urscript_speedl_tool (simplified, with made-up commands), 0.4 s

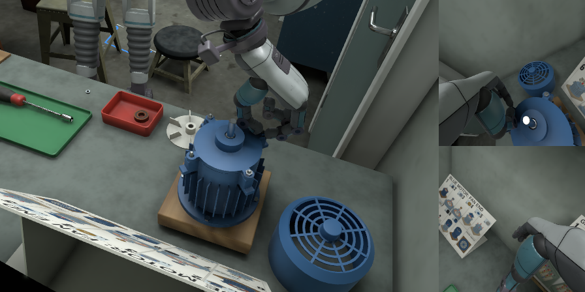R -383 257 434, 0 100 0, -4 0 -100, 119, tips 21 -14 152, 30 130 154, 6 130 155. L 128 443 444, -7 100 1, -99 -7 14, 0, tips 24 -46 134, 27 -71 136, 8 -54 86. Base. Camera 621, 9 73 67, 99 -12 0

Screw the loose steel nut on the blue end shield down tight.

right: speedl(in_tool([0.000, 0.000, 0.000, 0.00, 0.00, 0.00]), a=5)
right: rq_move(0)
right: set_thumb([0.000, 0.000, 0.000])
right: set_index([0.000, 0.000, 0.000])
right: set_middle([0.000, 0.000, 0.000])
left: speedl(in_tool([0.000, 0.001, 0.000, 0.01, -0.01, 0.24]), a=5)
left: rq_move(255)
left: set_thumb([0.000, 0.000, 0.000])
left: set_index([0.001, 0.003, -0.002])
left: set_middle([0.000, 0.000, -0.011])
set_base([0.000, 0.000, 0.000])
